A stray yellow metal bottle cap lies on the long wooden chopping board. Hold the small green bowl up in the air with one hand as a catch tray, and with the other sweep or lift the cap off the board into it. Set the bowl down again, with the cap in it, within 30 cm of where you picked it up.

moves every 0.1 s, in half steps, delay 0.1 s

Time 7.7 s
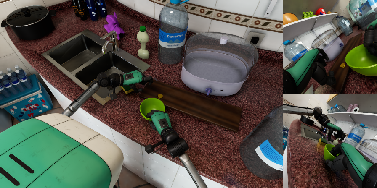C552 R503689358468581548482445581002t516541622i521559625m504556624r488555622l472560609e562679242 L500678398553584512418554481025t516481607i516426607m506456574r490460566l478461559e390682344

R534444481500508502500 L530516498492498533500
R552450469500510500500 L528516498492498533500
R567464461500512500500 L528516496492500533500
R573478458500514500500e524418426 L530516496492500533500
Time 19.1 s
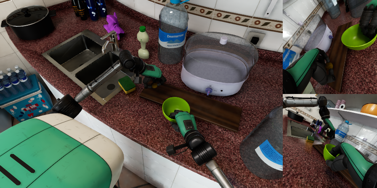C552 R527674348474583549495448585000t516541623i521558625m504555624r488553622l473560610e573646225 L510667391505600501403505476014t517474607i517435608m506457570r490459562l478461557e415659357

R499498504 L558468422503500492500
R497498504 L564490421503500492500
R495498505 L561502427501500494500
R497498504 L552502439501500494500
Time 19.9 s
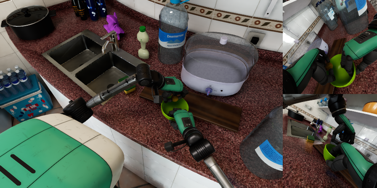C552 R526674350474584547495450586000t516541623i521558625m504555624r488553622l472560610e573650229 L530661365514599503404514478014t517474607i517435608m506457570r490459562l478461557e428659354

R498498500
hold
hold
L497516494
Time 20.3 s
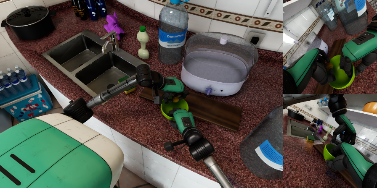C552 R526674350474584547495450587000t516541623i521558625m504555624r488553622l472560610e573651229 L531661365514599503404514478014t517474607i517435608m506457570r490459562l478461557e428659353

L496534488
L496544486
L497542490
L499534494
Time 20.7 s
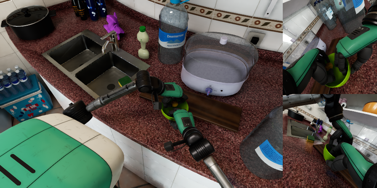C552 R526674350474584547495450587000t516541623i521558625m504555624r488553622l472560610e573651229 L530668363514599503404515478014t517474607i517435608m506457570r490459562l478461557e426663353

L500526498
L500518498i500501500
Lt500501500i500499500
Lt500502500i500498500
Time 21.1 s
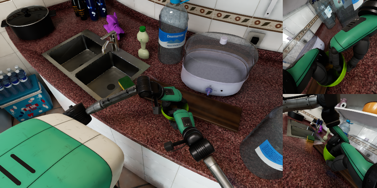C552 R526674350474584547495450587000t516541623i521558625m504555624r488553622l472560610e573651229 L530673362514599503404514478014t517474606i517435609m506457570r490459562l478461557e424666352

L498500500t500503500i500497500
Lt500501500i500497500m500500502r500500501l500500501
Lr500500502
L500494500
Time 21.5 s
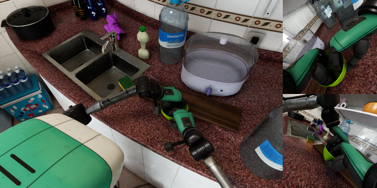C552 R525674350474584547495450587000t516541623i521558625m504555624r488553622l472560610e573651229 L530673363514599503404515478017t517476606i517432609m506457571r490459563l478461557e424667352

L500474500
L500450500
L496428501t500499500i500500499m500500501r500501501l501500501
R498500500 L486418504502498498500e500456518
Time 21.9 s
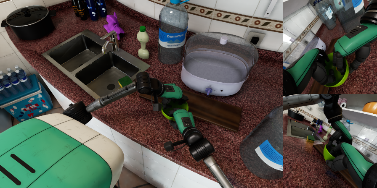C552 R526674350474584547495450587000t516541623i521558625m504555624r488553622l472560610e573651229 L530667363514599503404514478017t517476606i517431609m506457572r490459564l478461558e426664352

R484504504500498500500 L459428514506494487500m500500502r500500501e459474524
R467506510500492500500 L431444525509490477500r500500501l500500501e424508520
R446510517502484500500 L417464531510488470500e406536509
R430516523502480500500 L415478532510486468500e403546497
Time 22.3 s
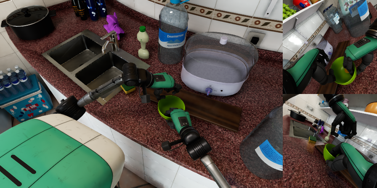C552 R521675352472584546491450586000t516541623i521558625m504555624r488553622l472560610e573656231 L520653366525596509407527474016t517475606i517431608m506457574r490460565l479461559e419660356

R425528524500476500500 L419484529510486468500
R428542522500474500500 L421486527510488470500
R450554515502480500500 L423484526510488472500
R473556508502490500500e491514511 L425484526511488474500
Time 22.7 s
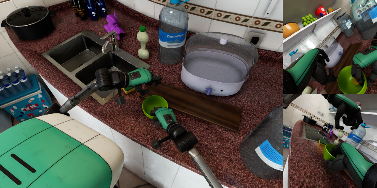C552 R505682357465584541477450583000t516541623i521558625m504555624r488553622l472560610e569669243 L504649373545587519419549468016t517475606i517431608m506457574r490460566l478461560e398669354

R490548503e502494502 L436488523508492481500
R498532500e508486501 L452490519504496487500
R502518500 L475494511503498494500
L493498505
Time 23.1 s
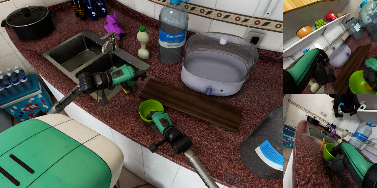C552 R503691357464584540474450582000t516541623i521558625m504555624r488553622l472560610e568670245 L492646378555579526428561467016t517475606i517431608m506457574r490460566l478461560e383674348

L500500500
hold
hold
hold
Rt500508497i499494498l500499500
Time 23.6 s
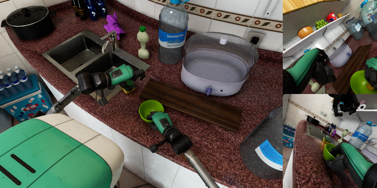C552 R503692357464584540474449582000t516541623i521558625m504555624r488553622l472560610e569670244 L492646378555579527428561467016t517475606i517431608m506457574r490460566l478461560e381674348

Rt500499500i500499500l500500501
Ri500501500m500501500r500501500l500501500
Rt500499500i500501500m500502500r500502500l500502500
Rt500499500i500502500m500503500r500503500l500503499
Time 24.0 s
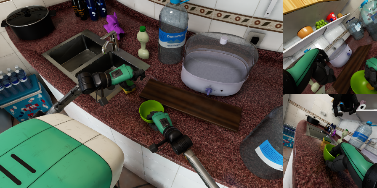C552 R503692357464584540474449582003t517539623i521559625m504555624r488553622l473561610e569670244 L492646378555579527428561467016t517475606i517431608m506457574r490460566l478461560e382674348

Rt500498500i500503500m500504500r500504500l500504500
Rt499492501i500506500m500507501r500508500l500506499
Ri500504500m500506501r500509500
Rt499494501m500505501r500507500
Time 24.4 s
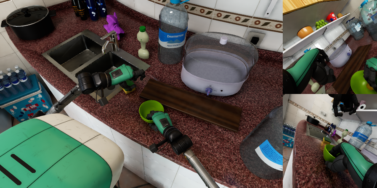C552 R503692357464584540474449582013t516534624i521564625m504561624r488560622l473566610e569670244 L492646378555579527428561467016t517475606i517431608m506457574r490460566l478461560e382674348

Rt499497500
R502492498t500494500i500504500m500505500r500505500l500504500
R505480493t500490500i500509500m500509500r500509500l500508500
R509464489i500508500
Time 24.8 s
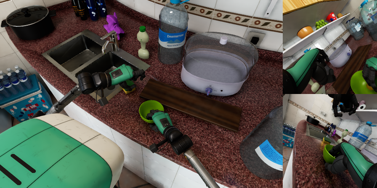C552 R503691357464584540474449582024t515528624i521567625m504566625r488567622l473570609e569670244 L492646378555579527428561467016t517475606i517431608m506457574r490460566l478461560e382674348

R512448486
R514434484
R514422484
R510424485498498500500
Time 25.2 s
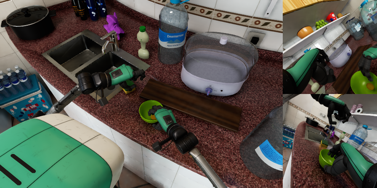C552 R506679354464584541474449582037t515521624i521573625m504573625r488574622l473576609e572663242 L492646378555579527428561467016t517475606i517431608m506457574r490460566l478461560e382674348

R509434489
R505456493
R501480496
hold
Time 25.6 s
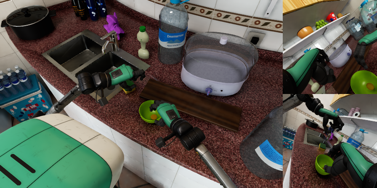C552 R508667352464584540474450583038t515520624i521573625m504573625r488574622l473576609e574656242 L492646378555579527428561467016t517475606i517431608m506457574r490460566l478461560e382674348

hold
hold
R500500500
hold
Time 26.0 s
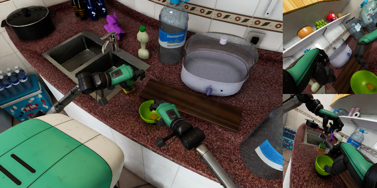C552 R508667352464584540474450583038t515520624i521573625m504573625r488574622l473576609e574656242 L492646378555579527428561467016t517475606i517431608m506457574r490460566l478461560e382674348

hold
hold
hold
hold
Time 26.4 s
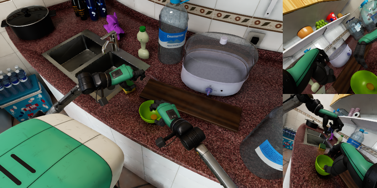C552 R508667352464584540474450582038t515520624i521573625m504573625r488574622l473576609e574656242 L492646378555579527428561467016t517475606i517431608m506457574r490460566l478461560e382674348

done
